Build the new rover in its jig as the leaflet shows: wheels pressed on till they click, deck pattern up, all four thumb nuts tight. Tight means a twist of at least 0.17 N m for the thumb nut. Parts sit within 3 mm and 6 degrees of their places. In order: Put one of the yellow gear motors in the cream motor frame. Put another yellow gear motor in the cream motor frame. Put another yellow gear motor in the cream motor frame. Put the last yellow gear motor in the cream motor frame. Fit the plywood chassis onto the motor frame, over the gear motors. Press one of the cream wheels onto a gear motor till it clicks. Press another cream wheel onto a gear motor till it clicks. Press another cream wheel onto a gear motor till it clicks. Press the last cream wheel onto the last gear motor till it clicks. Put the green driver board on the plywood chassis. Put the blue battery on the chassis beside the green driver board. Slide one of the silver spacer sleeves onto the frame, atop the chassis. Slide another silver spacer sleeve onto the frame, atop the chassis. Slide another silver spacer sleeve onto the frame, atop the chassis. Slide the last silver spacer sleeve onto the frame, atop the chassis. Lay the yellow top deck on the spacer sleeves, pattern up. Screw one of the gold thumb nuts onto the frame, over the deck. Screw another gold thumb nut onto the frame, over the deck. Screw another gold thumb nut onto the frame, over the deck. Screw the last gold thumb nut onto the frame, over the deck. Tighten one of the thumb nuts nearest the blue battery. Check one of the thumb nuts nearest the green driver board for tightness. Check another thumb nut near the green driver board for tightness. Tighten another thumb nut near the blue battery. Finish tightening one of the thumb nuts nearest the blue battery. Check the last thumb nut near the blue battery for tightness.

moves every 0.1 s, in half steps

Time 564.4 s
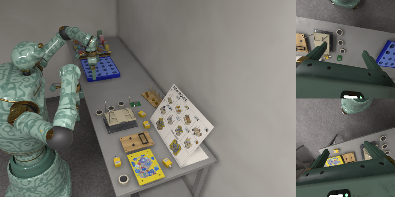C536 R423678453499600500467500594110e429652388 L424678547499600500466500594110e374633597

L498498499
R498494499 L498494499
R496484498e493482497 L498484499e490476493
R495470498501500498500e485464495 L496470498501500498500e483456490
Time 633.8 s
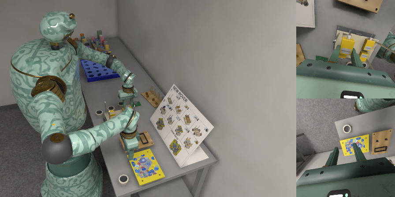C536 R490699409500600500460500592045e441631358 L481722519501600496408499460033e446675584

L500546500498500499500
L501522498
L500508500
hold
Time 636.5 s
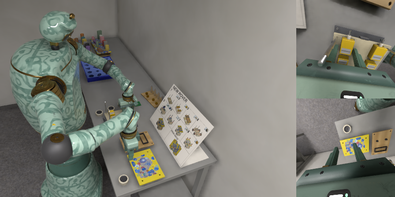C536 R490699409500600500460500592045e441631358 L481736519501600496409500459045e442682582

hold
hold
R501506512500492500509 L498486499
R505514528500482500500 L498470499
R513526554500464500500e551490528 L500442500
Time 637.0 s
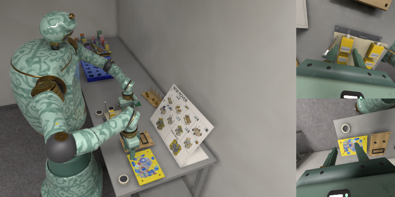C536 R491701413500600500452500588054e444631359 L481731518501600496409500459045e443680582

R520538577500450500500 L499416502
R524548597498436499500 L498396504500498500500
R525554610500428500500 L498390505500492500500
R525556615500426500500 L495408515501476503500
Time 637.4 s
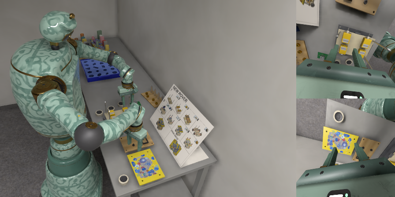C536 R496712434499600499417500556054e462632372 L481710519502600496411500455045e449668586

R525558615501424498500 L492432527500456504500
R527558615501424498500 L489458539500436504500
R525556615501424498500 L487480549500422504500e480470544
R525556615503426499500 L485492552500414504500
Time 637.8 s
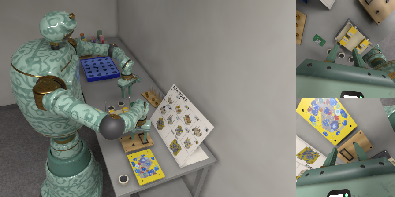C536 R501724457499600499400499503054e477640393 L479703528501600497443498418045e449657594

R524554607503430499500 L484494554498412504500
R520546591501440498500 L486496555498410504500
R514532570501454498500 L486496555500410504500
R509520544501472498500 L485494552500410504500
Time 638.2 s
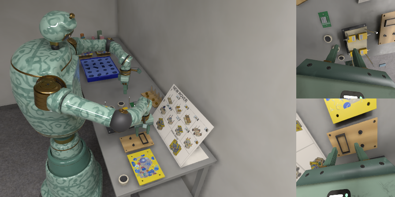C536 R505733475499600500407499465054e482649412 L476702540501600497505497400045e442652604

R506510520501486498500 L485496552501412503500
R503502508501494498500 L484496554501410503500
L486496555501410503500
L486496555498412504500
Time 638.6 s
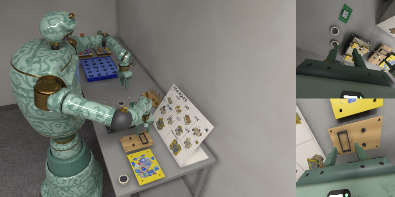C536 R506734477500600500408500461054e483651415 L473701552501600498566498425045e433646612

L486496555498410504500
L485494552501410503500
L485496552501412503500
L487496553501412503500
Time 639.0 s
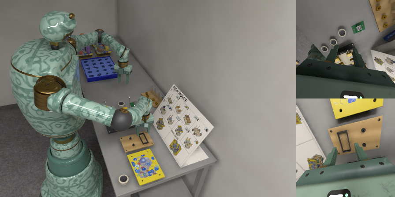C536 R506734476500600500408500461054e482651415 L470700563501600498598499481045e423642618

L486496555501410503500
L486496555499410502500
L486496555499410502500
L486496555501412503500
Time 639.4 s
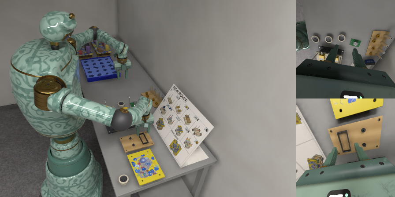C536 R506734476500600500408500461054e482651415 L467700573500600498592500539045e413639623

L486494555501410503500
L485494552502412501500
L485496552500412500500
L487498549500420500500
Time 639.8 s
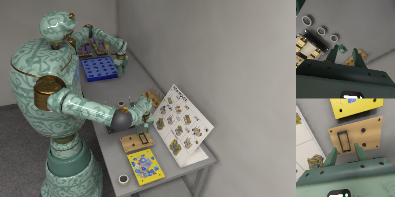C536 R506734476500600500408500461054e482651415 L464699586501600499543500591045e403638625

L490496542499432502500
L493496530501452503500
L494498517502470501500
L497500507500486500500
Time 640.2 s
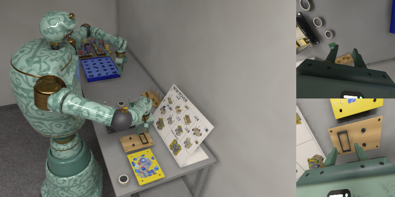C536 R506734476500600500408500461054e482651415 L462699592500600500513500599045e399637626

L499500502500496500500
hold
hold
R501506498
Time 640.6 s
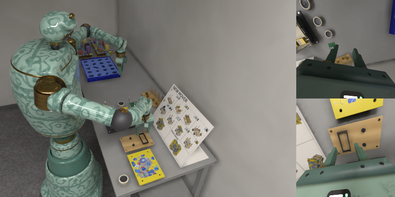C536 R506734476500600500408500461054e482651415 L462699592500600500511500599045e399637626

R501512498 L498498499
R500524500499500502500
R502532501
R502538501499500502500
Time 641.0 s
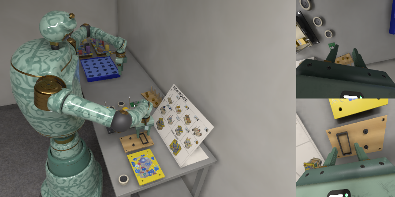C536 R506740476499600499408499461054e482654416 L462699592500600500511500599045e399637626

R503534499e498516510
R500526500e499510508
R500514500
R498506499
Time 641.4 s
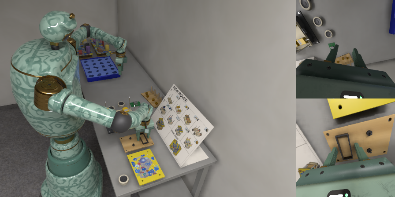C536 R507745476498600499408498461054e482657418 L462699592500600500511500599045e399637626

hold
hold
R500500500500500500466
hold
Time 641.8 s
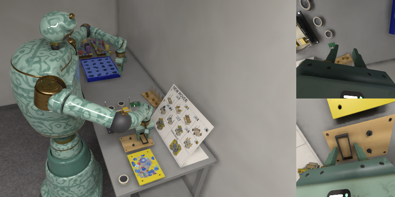C536 R507745476498600499408498461037e482657418 L462699592500600500511500599045e399637626

R500498500
hold
hold
hold
R498488499500498500500
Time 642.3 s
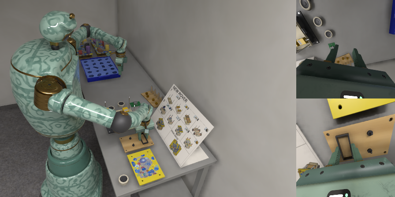C536 R507745476498600499408498461034e482657418 L462699592500600500511500599045e399637626

R495474502500492500500
R489454506502478501500
R479440512501460503500
R469430519499440502500
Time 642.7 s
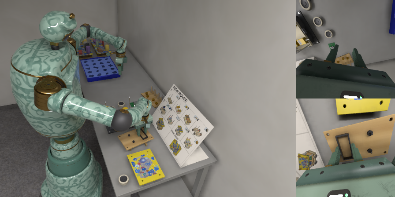C536 R504735478498600500419499442034e482653416 L462699592500600500511500599045e399637626

R461428522499426502500
R458428525500416500500
R455428526502412501500
R454428528499410502500
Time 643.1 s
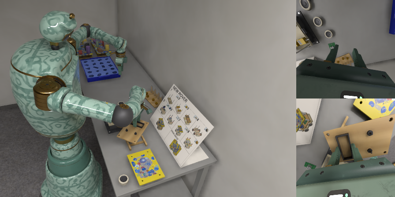C536 R496721483499600500460500408034e484646415 L462699592500600500511500599045e399637626

R454432528499412502500
R456434528499412502500
R454436528501410503500
R455448526499412502500
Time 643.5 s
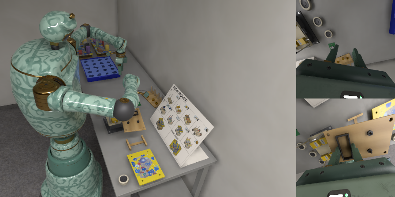C536 R486706489498600500533501405034e485640418 L462699592500600500511500599045e399637626

R455462526500412500500
R454474528500412500500
R454482528502412501500
R457488527502414501500
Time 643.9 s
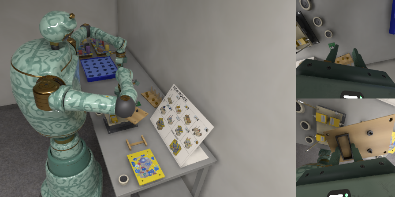C536 R476701495498600500584501445034e485640423 L462699592500600500511500599045e399637626

R457488527500412500500
R455488526500412500500
R455488526500414500500
R459496523500420500500
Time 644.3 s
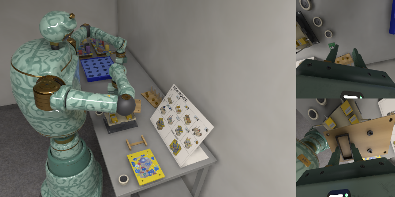C536 R467699500498600500600502507034e485643430 L462699592500600500511500599045e399637626

R467506520500430500500
R474516514500448500500
R482520510500468500500
R491518505502484501500
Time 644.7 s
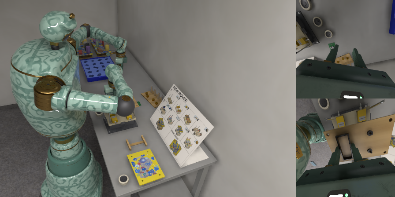C536 R463702503498600499592502540034e484649435 L462699592500600500511500599045e399637626

R497512501
R498506499501500498500
hold
R500498500
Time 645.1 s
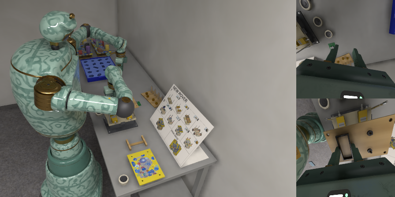C536 R462704503499600500591501540034e484651435 L462699592500600500511500599045e399637626

hold
hold
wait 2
R496498505
R492498512
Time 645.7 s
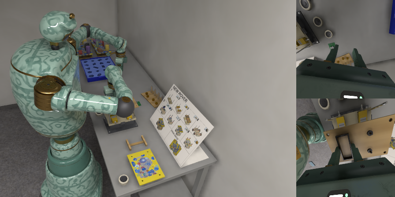C536 R462703504499600500591501540034e484650435 L462699592500600500511500599045e399637626

R488500521501500498500
R484500530
R481502531502500496500
R483504527
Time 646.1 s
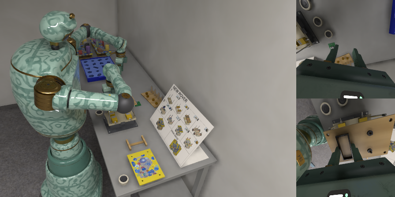C536 R459704510500600500591500540034e483650442 L462699592500600500511500599045e399637626

R490508517
R494512508501500498500
R498514504
R500514500
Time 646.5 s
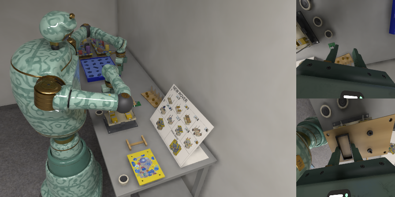C536 R458707512501600501591499540034e482652444 L462699592500600500511500599045e399637626

R498510499
R499508497
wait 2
R500506500
R501504498
hold
R503504497
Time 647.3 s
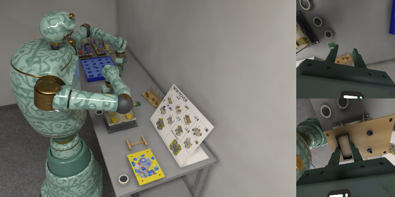C536 R458707512500600501592500540034e482653444 L462699592500600500511500599045e399637626

hold
R503504499
R500504500
R499504502
R497504503
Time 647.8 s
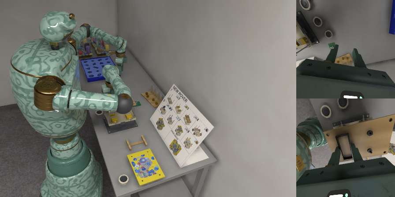C536 R458707512500600501591500540034e482653444 L462699592500600500511500599045e399637626

R496504500
hold
R497504497
R500504496
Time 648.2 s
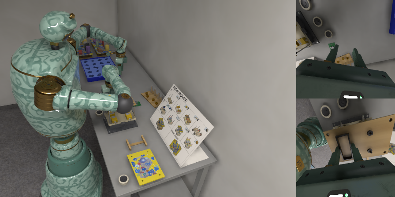C536 R458707512501600501592499540034e482653444 L462699592500600500511500599045e399637626

R500504496
R502504496
R503504497
R503506499
R500506500
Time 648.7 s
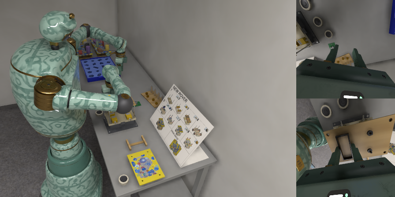C536 R458707512500600501592500540034e482653444 L462698592500600500511500599045e399637626

hold
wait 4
R503504497
R504504495
R505504498
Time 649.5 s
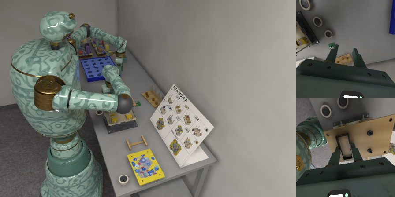C536 R458707512500600501592500540034e482653444 L462699592500600500511500599045e399637626

R504504502
hold
R497500503
R494498504
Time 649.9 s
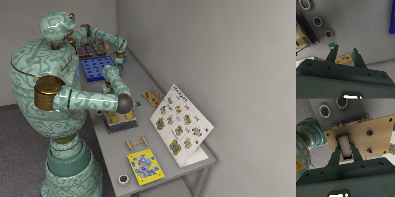C536 R458708512501600501592499540034e482653444 L462699592500600500511500599045e399637626

R493498501
hold
R492498499
R493498497
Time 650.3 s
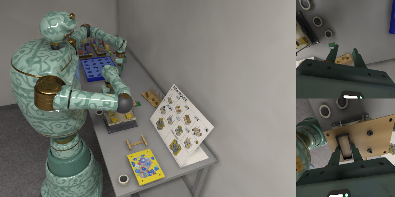C536 R458708512502600501591498540034e482653445 L462699592500600500511500599045e399637626

R494498495
R496500494
R498500495
R500498496
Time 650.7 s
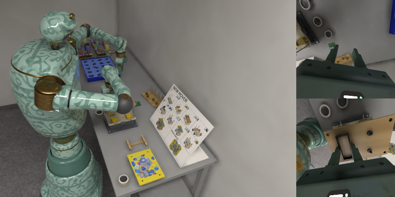C536 R458708512501600501591498540034e482653444 L462699592500600500511500599045e399637626

R500498496
R502498496
R501498498
R498500499
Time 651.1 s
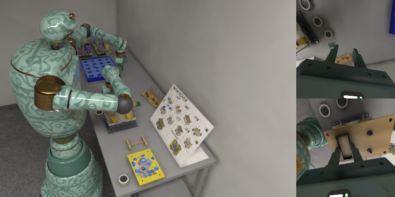C536 R458708512501600501592499540034e482653444 L462699592500600500511500599045e399637626

R495500502
hold
hold
hold
R496506498
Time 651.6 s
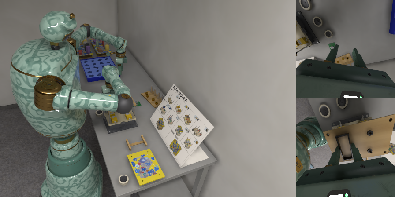C536 R458708512502600501591498540034e482653444 L462699592500600500511500599045e399637626

R496516498
R496530498
R496540498
R496548498
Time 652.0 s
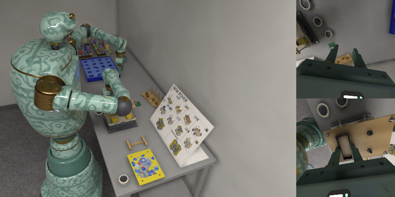C536 R458714512502600501591498540034e481657444 L462699592500600500511500599045e399637626

R496550498e485546495
R498550499
R498548499
R498540499
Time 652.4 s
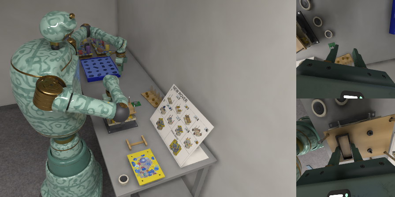C536 R458725512501600500592499540034e477666443 L462699592500600500511500599045e399637626

R498526499
R499514497
R499506497
hold
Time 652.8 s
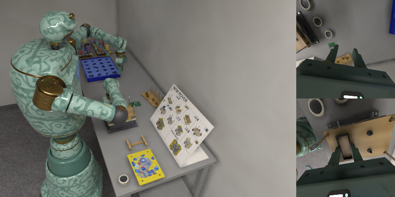C536 R458729512501600501592499540034e476669442 L462699592500600500511500599045e399637626

R498500499
hold
hold
R498500499500500500511
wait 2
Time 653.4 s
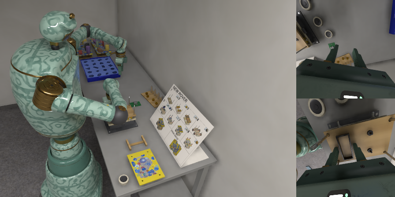C536 R458729512501600501592499540045e476669442 L462699592500600500511500599045e399637626

hold
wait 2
R500486500 L501506492502494496529
R500468500 L502516481502486495500
R498442499 L504530462503472488500
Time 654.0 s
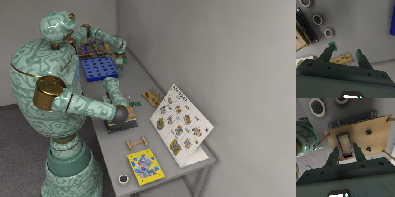C536 R458726512501600501592499540045e477667443 L463700590502600501506499600074e399637626

R499418497500502500500 L508544444506458483500
R502410490499514502500 L511558428508448477500
R505416478499528502500 L513568418508440473500
R510438463499546502500 L511574422503442473500
